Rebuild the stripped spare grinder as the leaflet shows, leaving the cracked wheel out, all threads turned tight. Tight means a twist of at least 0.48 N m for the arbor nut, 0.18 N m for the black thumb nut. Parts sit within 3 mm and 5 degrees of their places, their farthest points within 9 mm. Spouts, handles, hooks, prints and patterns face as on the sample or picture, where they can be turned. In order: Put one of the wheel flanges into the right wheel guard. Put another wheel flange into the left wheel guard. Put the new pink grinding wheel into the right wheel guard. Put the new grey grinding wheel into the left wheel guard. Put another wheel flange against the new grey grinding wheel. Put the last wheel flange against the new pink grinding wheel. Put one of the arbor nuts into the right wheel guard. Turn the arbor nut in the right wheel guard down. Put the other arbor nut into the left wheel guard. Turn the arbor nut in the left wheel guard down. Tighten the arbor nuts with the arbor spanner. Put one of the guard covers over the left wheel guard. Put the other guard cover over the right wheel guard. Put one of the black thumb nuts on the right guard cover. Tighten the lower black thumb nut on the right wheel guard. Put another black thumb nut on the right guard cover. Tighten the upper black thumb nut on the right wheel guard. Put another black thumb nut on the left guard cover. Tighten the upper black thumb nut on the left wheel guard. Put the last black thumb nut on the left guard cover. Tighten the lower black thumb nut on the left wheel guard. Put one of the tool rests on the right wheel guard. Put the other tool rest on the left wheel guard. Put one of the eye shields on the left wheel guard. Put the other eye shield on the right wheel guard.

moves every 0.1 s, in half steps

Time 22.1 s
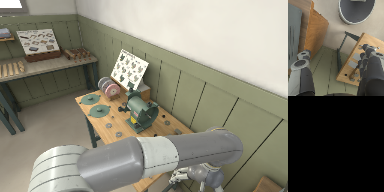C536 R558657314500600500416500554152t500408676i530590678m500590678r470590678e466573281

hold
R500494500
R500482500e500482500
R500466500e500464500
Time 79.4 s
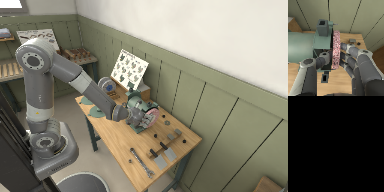C536 R513670425564558550562500421014t500480675i530517678m500517678r470517677e408553376

R489496512
R490496510
R491496509
Rt500526488i500482492m500484493
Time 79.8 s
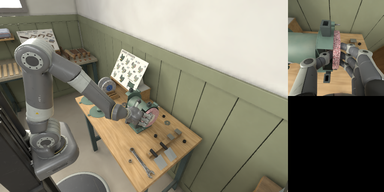C536 R512670426564558550562500421013t500481675i530518678m500518678r470518678e407553376

hold
hold
R495498507t500513495i500491497m500491497r500493498
Rt500500499i500499500m500499500r500499500
R495498504t500498500i500501500m500501500r500501500
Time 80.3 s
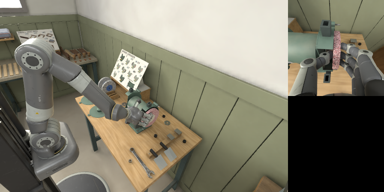C536 R512670426564558551562500421015t500480675i530519679m500519678r470519678e407553376

R495496504500500500500t500497500i500502500m500502500r500502500
R496498502t500496500i500503499m500503499r500503500
R494498498
R483490490t500495500m500502499r500502499
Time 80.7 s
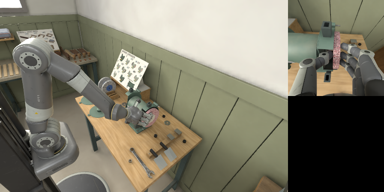C536 R511669426564557551562500422020t500478675i530522678m500522678r470522678e406553376

R471478479500500500500t500495500m500501500
R468472470501494498500t500498500
R477474467501486498500
R500486466503478500500i500501500
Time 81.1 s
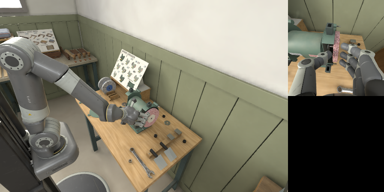C536 R505663420562556554566500425024t500475675i530523678m500523678r470523677e397551371

R517496463503472500500r500501501
R532502459503468500500t500499501m500501501
R542504454504466498500
R550518467507462497500m500501500e616530501
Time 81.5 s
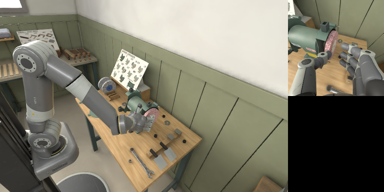C536 R512663411546554571583500445026t500474676i530523678m500524679r470524678e410554372

R557538496507462497500e635544500
R557552520507462497500
R551554536507462497500
R541546539505464496500
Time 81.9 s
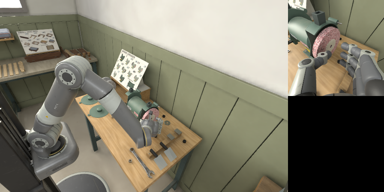C536 R523674416524549584596501472026t500474676i530524678m500524678r470524678e439565372

R530536538505464496500
R513524534504472498500
R495510528
R480500528501498498500
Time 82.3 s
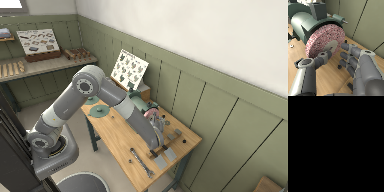C536 R525678423510547587599500488025t500476675i530524678m500524678r470524678e451574372

R476498527
R477498533
R477500536t500494502
R481500531t500492503
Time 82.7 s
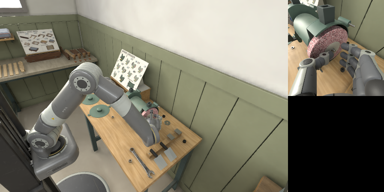C536 R521678427511547588599500488019t500482673i530524678m500524678r470524678e448572374

R487500522t500489503
Rt500487504
Rt500486504
R496500509t500486504
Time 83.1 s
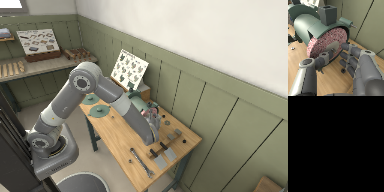C536 R521678428511547588599500488021t500480674i530524678m500524678r470524678e448572374

Rt500485505
R496498502t500477504i500506500m500506500r500506500
R499492487t500476504
R497478466498498499500t500475503m500505500r500505500
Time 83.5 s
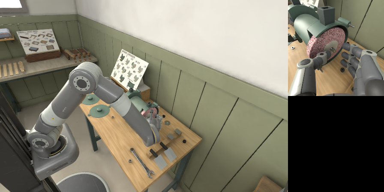C536 R521677426510547588599500488036t500469676i530528678m500528678r470528678e448572374

R491458447493496495500t500479502
R479436443489492492500
R463420452484488488500t500503499
R448416480480484486500t500512499
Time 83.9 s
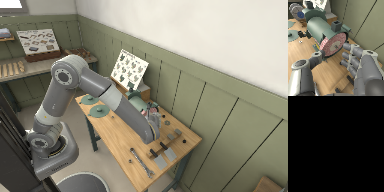C536 R515663415508555583600491496051t500455677i530529678m500529678r470529678e437564370

R436420514480482486500t500514498
R431428542479478485500
R431436559479476485500t500506499
R432444569480474483500
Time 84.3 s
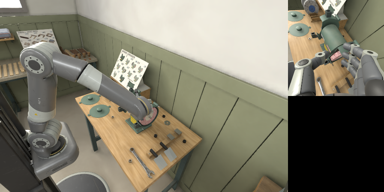C536 R500648424503566575597480514039t500467676i530529678m500530678r470529678e415555372

R432454572482472485500
R435464574483470483500
R439474577484470484500
R439486577484470484500
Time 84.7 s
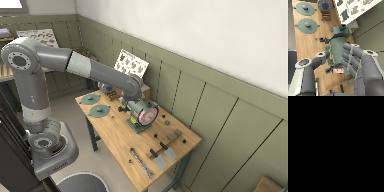C536 R486641441496576565588472538038t500468676i530529678m500530678r470529678e401552372

R440494578487470484500
R443498577488470482500
R444504576490468483500
R443506575490468483500
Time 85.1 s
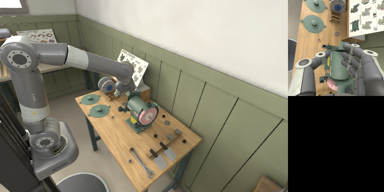C536 R473641458492582556572465560038t500468676i530529678m500530678r470529678e397551374

R445510574490468483500
R445510574490470483500
R445514574493470483500
R445516574494468481500
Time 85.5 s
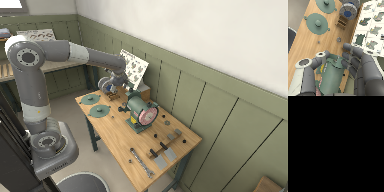C536 R461644474491587548550462578038t500468676i530529678m500530678r470529678e398552377

R447516572494468481500
R448518574494470481500
R447520575495470479500
R445520574495470479500
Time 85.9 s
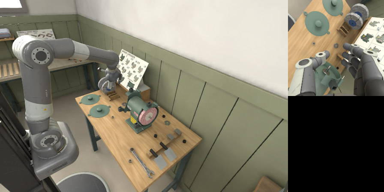C536 R449649490494591542524461589038t500468676i530529678m500530678r470529678e401553383

R445520574495470479500
R445522574496470478500
R444526576496472478500
R443526577496472475500
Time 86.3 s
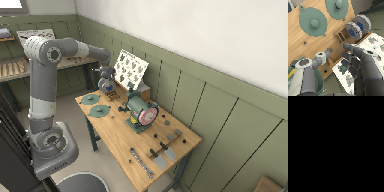C536 R437654507500593537497463593038t500468676i530529678m500530678r470529678e404555393

R445526578496474475500
R442526579497474473500
R439528579497474473500
R438530581495476472500
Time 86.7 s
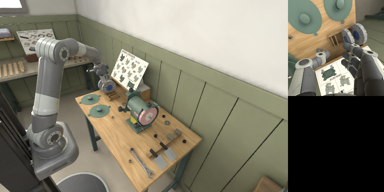C536 R424660525512593535471470591038t500468676i530529678m500530678r470529678e404560407

R441530583496478470500
R438530584496478470500
R437530585496480470500
R438532584496484470500
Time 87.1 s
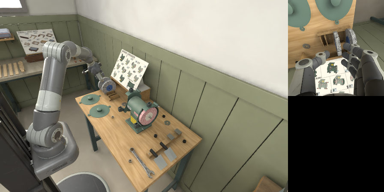C536 R410667544526590534451482585038t500468676i530529678m500530678r470529678e398569425

R440534585496484470500
R441534583498486472500
R444534580498488474500
R463534562499490477500
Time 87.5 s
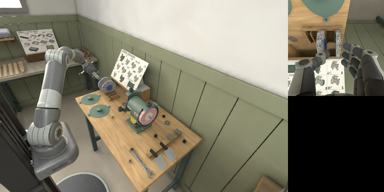C536 R398675562540585535440496580038t500468676i530529678m500530678r470529678e385585443

R494532533498494482500
R513524509500496490500
hold
hold
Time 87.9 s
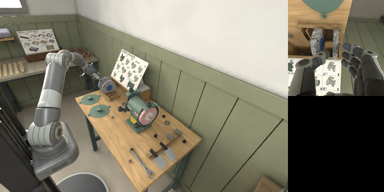C536 R399679564545582535438500579038t500468676i530529678m500530678r470529678e382591447

hold
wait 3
R500500500
hold
R501502498
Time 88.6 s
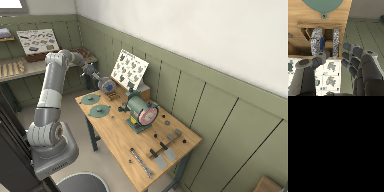C536 R399679564545582535438500579038t500468676i530529678m500530678r470529678e382591447

hold
hold
hold
R507512505t500504500i500496500m500496500r500496500
R513522509t500507498i500496499m500497499r500496499
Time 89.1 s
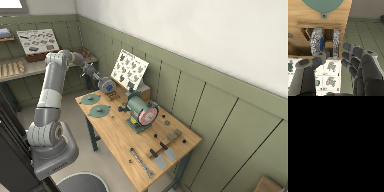C536 R399680564545582535438500579037t500469676i530529678m500529678r470529678e382591448

R516526512t500503500i500497500m500497500r500497500
R513522509501498498500t500508498i500496499m500496499r500495499
R511522508t500515495i500492498m500492498r500491498
R511522508500500500500t500502500i500498500m500499500r500498500
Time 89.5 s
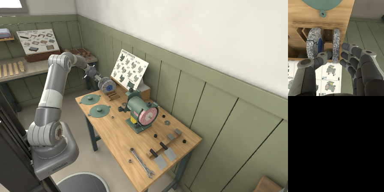C536 R402685567545582536438500578024t500477674i530524677m500524677r470523677e383595450

R513520509t500495502i500502501r500502501
R510518507t500490503r500505501
R507508505t500493502m500502501
Rt500497501r500502500
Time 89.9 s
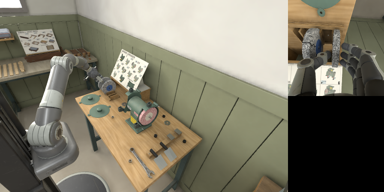C536 R404689568545582535438500578029t500472676i530525678m500525678r470525678e384598452

R501500498
Rt500501500
Rt500504500i500496500m500496500r500496500
Rt500505500i500495500m500495500r500495500
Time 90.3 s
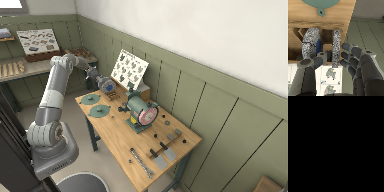C536 R404689568545582536438500578029t500472676i530525678m500525678r470526678e384597452

Rt500505500i500495500m500495500
Rt500505500i500495500m500495500r500495500
Rt500505500i500495500m500495500r500495500
Rt500505500i500495500m500495500r500495500
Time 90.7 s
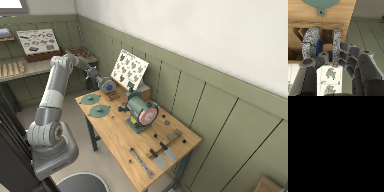C536 R404689568545582536438500578018t500477676i530519678m500519678r470519678e384597452

Rt500500499i500499500m500499500r500495500
Rt500502499i500498499r500500499
Rt500512495i500493497m500494497r500495497
Rt500524490i500488495m500488495r500490495
Rt500530486i500484494m500484494r500485495
hold
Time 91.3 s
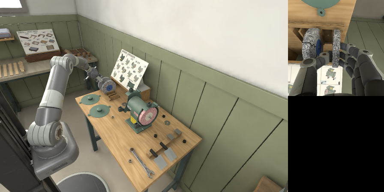C536 R405689568545582535438500578014t500480675i530518678m500517678r470517677e384597452

hold
hold
R500482500r500486494
R500460500
R499426494501500498500
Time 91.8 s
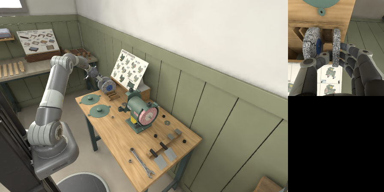C536 R404686569545582535438500578014t500480675i530517678m500517678r470517678e384596451

R499398484505498496500
R495388472506496495500
R498390462506496492500
R499396456507496490500
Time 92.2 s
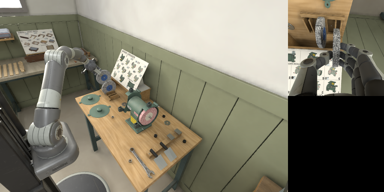C536 R404664563546580539436499577014t500480675i530517678m500517678r470517678e384583441

R507402449508496489500
R523422433510496490500
R541446421509496491500
R557478415507498490500
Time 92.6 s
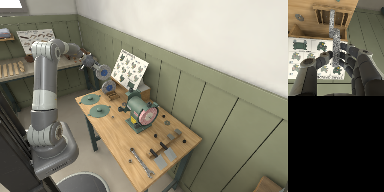C536 R409648550549574546433499574014t500480675i530517678m500517678r470517678e385568424

R564504416507498490500
R565522418507498490500
R566526420509500491500
R566528420507502493500
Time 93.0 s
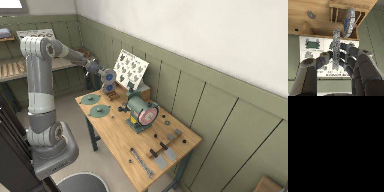C536 R424652532553568551432499573014t500480675i530517678m500517678r470517678e387559409

R566528420506502492500
R566528420506502492500
R566530420506504492500
R565530418506506492500
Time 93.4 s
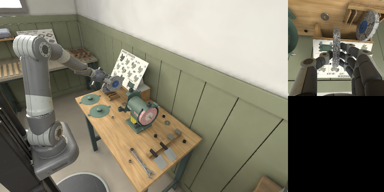C536 R439659514557563553433499574014t500480675i530517678m500517678r470517678e388556400

R565530418505506493500
R565528418505506493500
R566526420503506492500
R567522422502506494500
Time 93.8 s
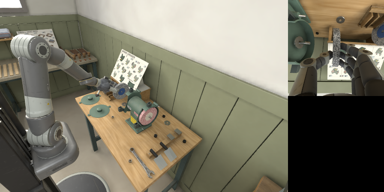C536 R454667497561559552435499576014t500480675i530517678m500517678r470517678e391554395

R566518427503506495500
R553510442
R538504460501504496500
R519498479
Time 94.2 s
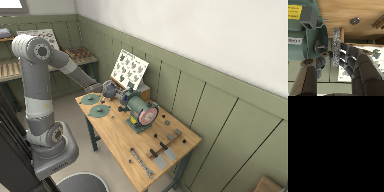C536 R466670484564558551438500578014t500480675i530517678m500517678r470517678e394554392

hold
hold
hold
hold
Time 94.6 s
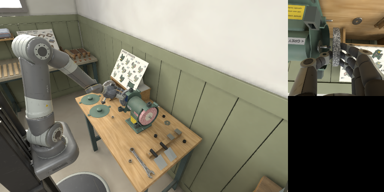C536 R467670483564558550438500579014t500480675i530517678m500517678r470517678e394554392

hold
R498496499502500497500t500527487i500486495m500484493r500484494
R497494500
hold
